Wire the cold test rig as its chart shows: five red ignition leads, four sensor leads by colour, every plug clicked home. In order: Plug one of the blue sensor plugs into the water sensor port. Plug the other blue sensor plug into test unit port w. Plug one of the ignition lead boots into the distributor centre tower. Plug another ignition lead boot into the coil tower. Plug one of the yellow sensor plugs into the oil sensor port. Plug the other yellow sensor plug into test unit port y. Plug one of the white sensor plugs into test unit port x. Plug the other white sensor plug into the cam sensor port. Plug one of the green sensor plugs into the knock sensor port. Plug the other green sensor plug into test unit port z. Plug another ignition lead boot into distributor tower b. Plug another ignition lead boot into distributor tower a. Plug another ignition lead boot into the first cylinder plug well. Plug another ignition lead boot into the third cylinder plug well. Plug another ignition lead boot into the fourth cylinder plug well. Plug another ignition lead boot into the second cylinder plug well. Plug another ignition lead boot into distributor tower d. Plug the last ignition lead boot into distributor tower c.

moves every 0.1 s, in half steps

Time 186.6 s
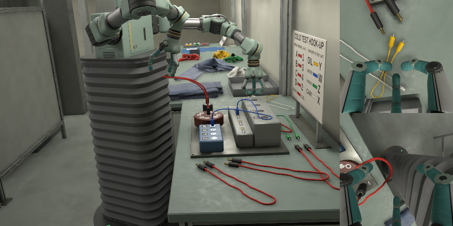C517 R488569642466594503446478581110t500435645i549529647m442534647e474494582 L601621704500600500404500473022t500519633i516491632m484490632e562531755

R526428485t500506502m506496500
R520440488t500511501i497498500m501498500
R512462492t500512501i491495500m504497501
Rt500499500i500499500m499500500
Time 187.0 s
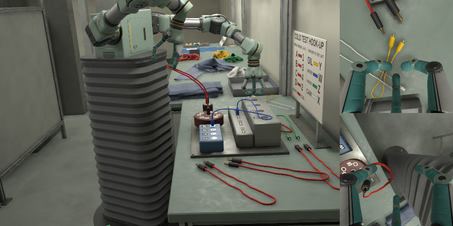C517 R492559640466594503446478581096t500445647i545526647m447530647e471488584 L601621704500600500404500473022t500519633i516491632m484490632e562531755

Rt500499500i497498500m505497500
R497496500t500497500i505503500m501500499
R497498500m502499499
hold
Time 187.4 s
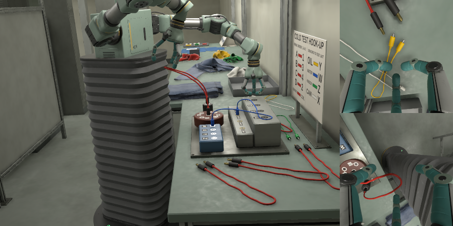C517 R492559640466594503446478581099t500442647i549528647m449529647e471487584 L601621704500600500404500473022t500519633i516491632m484490632e562531755

hold
hold
hold
hold
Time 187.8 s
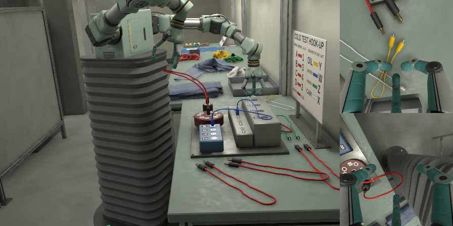C517 R492559640466594503446478581100t500442647i550529647m450529646e471487584 L601621704500600500404500473022t500519633i516491632m484490632e562531755

hold
hold
hold
hold
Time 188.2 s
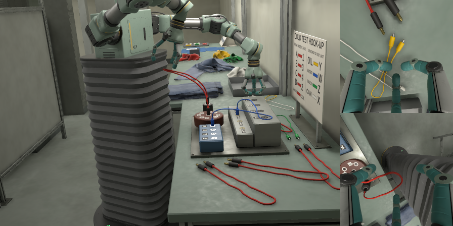C517 R492559640466594503446478581100t500442647i550529647m450529646e471487584 L601621704500600500404500473022t500519633i516491632m484490632e562531755

hold
hold
hold
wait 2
R498480496497504497500 L499520504
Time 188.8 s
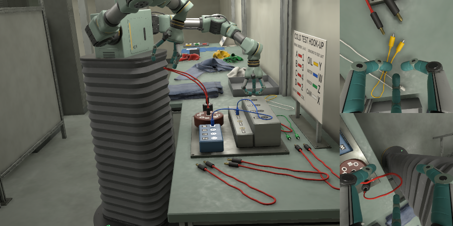C517 R492559640466594503446478581100t500442647i550529647m450529646e471487584 L601621704500600500404500473022t500519633i516491632m484490632e562531755

R500460484495508493500 L502546507
R505440460490518487500 L504568511
R510434435486526480500 L504574511
R515438411482534474500 L501564508501502498500
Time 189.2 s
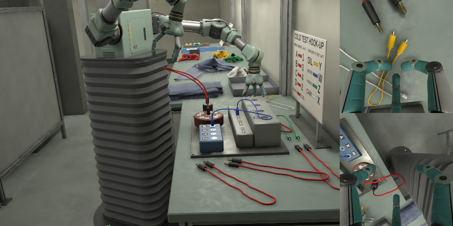C517 R494551634473596500453487587100t500442647i550529647m450529646e465481583 L602632706499600500404499473022t500519633i516491632m484490632e561537753

R517448396481538470500 L497552503
R520460386482538469500 L497536500
R521470382483538470500 L497524497t500496500i497502500m503502500
R523478380486538470500e425508465 L500514497498500499500t500495500i496502500m504503500
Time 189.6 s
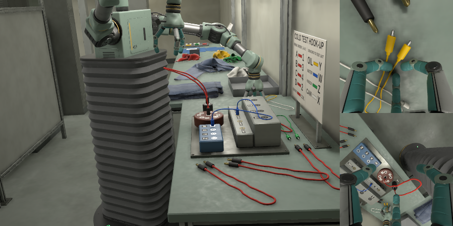C517 R498545616489599495472502596100t500442647i550529647m450529646e450478577 L602638706500600501403500474019t500517633i515491632m485491632e560543751

R523484380486538470500e429518463 L502506494t500495500i496502500m504503500
R523490380487538468500e433526464 L505504494t500496500i496502500m504503500
R521496382489538467500 L505502494t500496500i496502501m504503500
R522504385490540465500 Lt500496500i497502501m504502500
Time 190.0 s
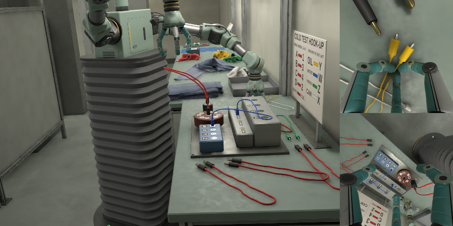C517 R502543596505599490494511599100t500442647i550529647m450529646e438481571 L603639705500600500403500474007t500512633i510494632m489494633e560544749

R520510393493540465500 L500498497t500497498i497502498m504502497
R516516416493534471500 L498490499t500494495i492505494m510505493
R511518444497526476500 L494480500t500491494i488507491m513507490
R505512473497516485500 L471466497500508500500
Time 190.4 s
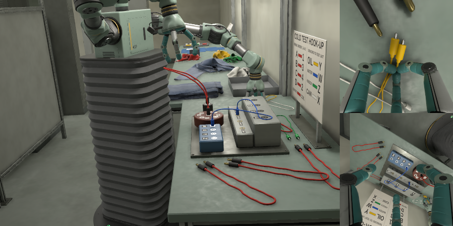C517 R506546582518597485514512598100t500442647i550529647m450529646e430488566 L603637704500600500403500474002t500510631i507496630m492496631e560543749

R501506490 L444460495500514500500i490506493e508460525
R497500500 L417466493500520500500t500492495e507456529
R496498502498500499500 L404480489500522500500m511506492e502466528
L398498490500522500500t500493496i491505494m511505493
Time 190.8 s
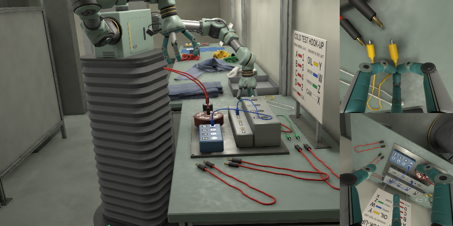C517 R506547582520597484516513598100t500442647i550529647m450529646e428490565 L591633703501600500401501484001t500509631i507496631m491496631e561536755

L401512487500522500500i492505495m510505494
R499498502 L421522491500518503500t500494496i493504495
L446526493500514503500i493504495m509504494
L470520498t500499497i498501497m504501496
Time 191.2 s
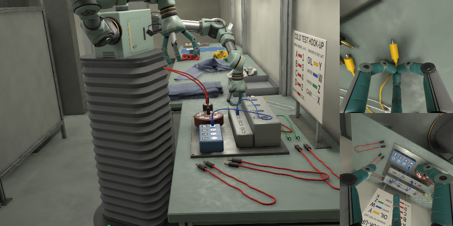C517 R506547581520597484516513598100t500442647i550529647m450529646e428490565 L579636701500600500400500493002t500509632i507496631m491496632e561537756

L484510500500504500500t500507499i506496500m495496499
L494502500t500513501i512493502m489493501
Lt500513502i513493502m488492502
Lt500508501i509495501
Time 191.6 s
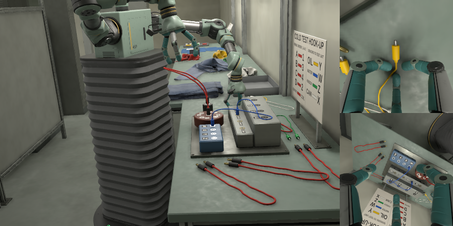C517 R506547582520597484516513598100t500442647i550529647m450529646e428490565 L578638701500600500400500495027t500522633i518490632m482489633e561538756

Li504498500m497498500
Li501499500
L499494502
L499478502t500499500
L499460502t500497500i498501500m502501500
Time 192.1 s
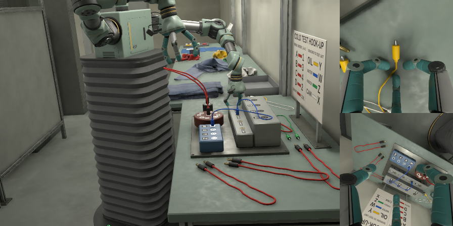C517 R506547582520597484516513598100t500442647i550529647m450529646e428490565 L578636701500600500400500495030t500523633i520488632m480488632e561537756

L497454503496496505500t500497499i497502499m503502499
L496458505494490510500t500498500i498501500m501501500
L495468506488478521500t500497499i496502498m504503498
L494472508483468530500t500501500i500500501m500500501
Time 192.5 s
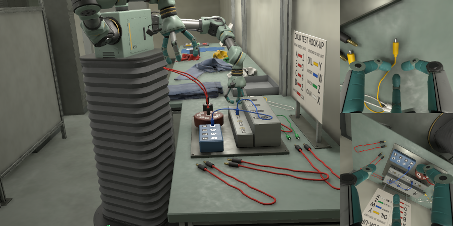C517 R506547582520597484516513598100t500442647i550529647m450529646e428490565 L577631701496600497401495491024t500520632i518490632m482490632e561534759

L492478509480462539500t500501501
L491482511479460543500t500501501
L491488511482460545500
L490494512484462547500
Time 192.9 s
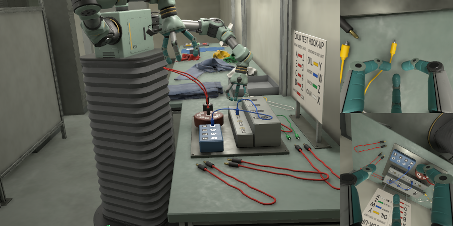C517 R506547582520597484516513598100t500442647i550529647m450529646e428490565 L576628702473595482410469469025t500521633i518490633m482490633e559536765

L488498511487462546500
L489502509488464548500
L491504508492470540500
L495506506494478532500e492544488
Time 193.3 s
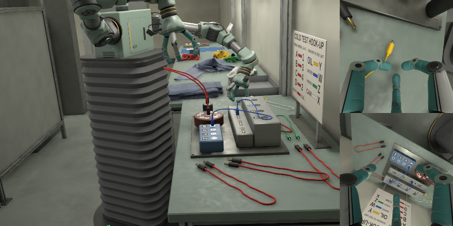C517 R506547582520597484516513598100t500442647i550529647m450529646e428490565 L574628703457585471426448457025t500521633i518490633m482490633e558542766

L495504503497486519500
L496502502
hold
hold
hold
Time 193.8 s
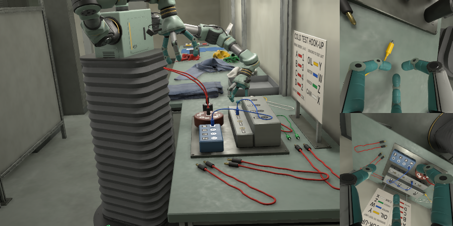C517 R506547582520597484516513598100t500442647i550529647m450529646e428490565 L573629703452581467434442453025t500521633i518490633m482490633e557546766

hold
hold
R499498502
R500498503
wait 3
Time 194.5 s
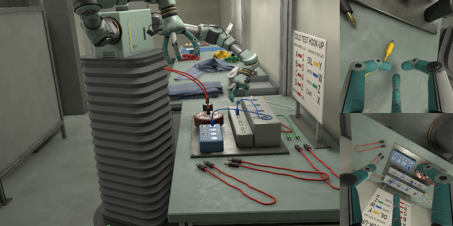C517 R506547582520597484516513598100t500442647i550529647m450529646e428490565 L573629703452581467434442453025t500521633i518490633m482490633e557546766

hold
L496502492500486500500e496514505
L497506482500472500500e491522513
L496512473500460500500e488524521
L496512471498456499500e490516521
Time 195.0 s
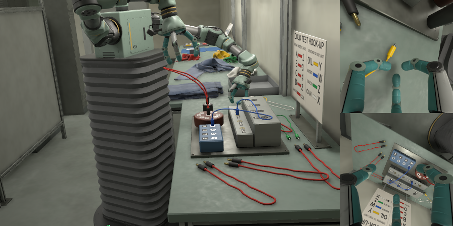C517 R506547582520597484516513598100t500442647i550529647m450529646e428490565 L573630701455581463438442448025t500521633i518490633m482490633e556548768

L496512471498454499500e494506519
L496512468498454499500
L496512468498454499500
L497512469498456499500
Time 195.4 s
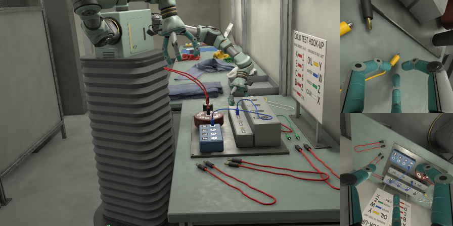C517 R506547582520597484516513598100t500442647i550529647m450529646e428490565 L574632696466581453452442434025t500521633i518490633m482490633e555548772

L495518478500468500500
L494522485
L495520493
L497514497t500495500i496502500m504502500
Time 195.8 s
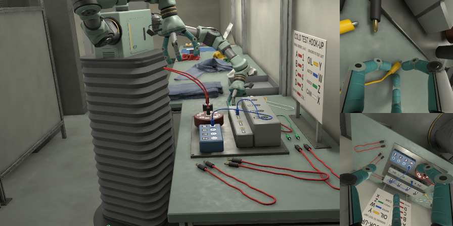C517 R506547582520597484516513598100t500442647i550529647m450529646e428490565 L573635692474581448464442427025t500521633i518490633m482490633e555550772

L499508502i496503500m505503500
L499506502t500495500i496502500
Lt500496500i495502500m505502500
L497506500t500496500i495502500m505502500
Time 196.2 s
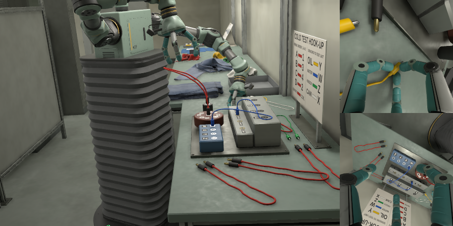C517 R506547582520597484516513598100t500442647i550529647m450529646e428490565 L574637692474581447464442427015t500515633i514493633m487493633e555550771

L496508502t500501500i499500500m501500500
L496510502t500498497i496502496m505502496
Lt500497498
Li496501497
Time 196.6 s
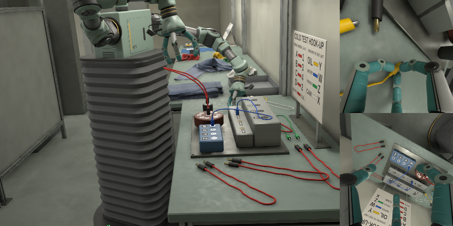C517 R506547582520597484516513598100t500442647i550529647m450529646e429490565 L574637692474581447464442427013t500515631i513494632m487495632e554551771

L496500502i495501497
L496490502t500497499i494501497m506501497
L496476502t500497499i493502496m507502496
L496464502t500497499
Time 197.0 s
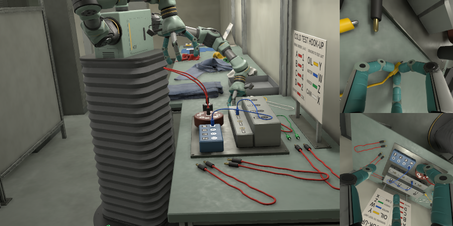C517 R506547582520597484516513598100t500442647i550529647m450529646e429490565 L574636692474581448465442427011t500513631i513494632m488494632e555550772

L497452500i492503495m508503495
L496450502t500498499i491504494m509504494
L497452500t500498499i490504493m510504493
L499460502t500497499i489504493m511504493
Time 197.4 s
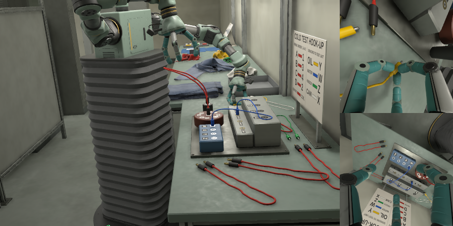C517 R506547582520597484516513598100t500442647i550529647m450529646e428490565 L573629692474581448464442427010t500512630i513494632m488495632e555546774

L499474502i488504492m512504492
L497486500m512504491
Lt500497499i487505491m513505491
Li487505490m514505490
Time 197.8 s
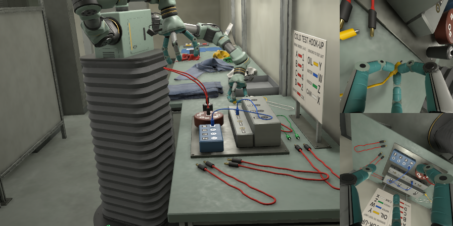C517 R506547582520597484516513598100t500442647i550529647m450529646e428490565 L573626692474581448464442427010t500512630i513494632m488495632e555544775

hold
Lm514504490
L499484502
L497464500i486505490
L497430497500502494500
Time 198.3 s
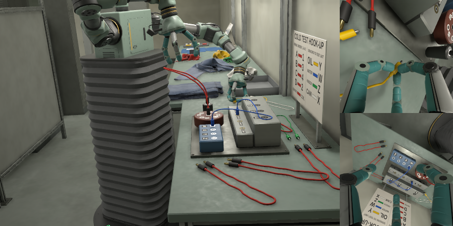C517 R506547582520597484516513598100t500442647i550529647m450529646e428490565 L573625692474581448464442427010t500512630i513494632m488495632e555543775

L496396492502508486500
L493370484504512474500t500497500
L491360474506518465500e510406501
L489364467508520460500m515504489e512404489
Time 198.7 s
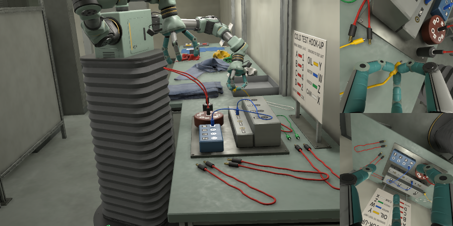C517 R506547582520597484516513598100t500442647i550529647m450529646e428490565 L573607690481584450454447428010t500512630i513494632m488495632e556531779

L487376457511524457500e513406469
R497498500 L486388449513526454500t500498499i486505489
L485402443514528452500
L484418439517530449500
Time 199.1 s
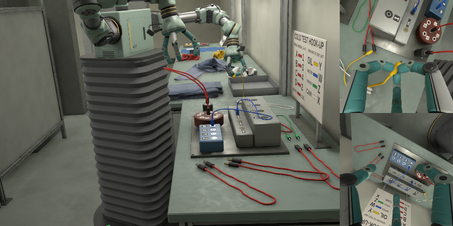C517 R506547582520597484516513598100t500442647i550529647m450529646e428490565 L572590683494590456436463433010t500512630i513494632m488494632e558516774

L483430433520532449500
L483446430521532447500t500498500i485505489m515503489
L483460428523532448500
L483476428526532448500
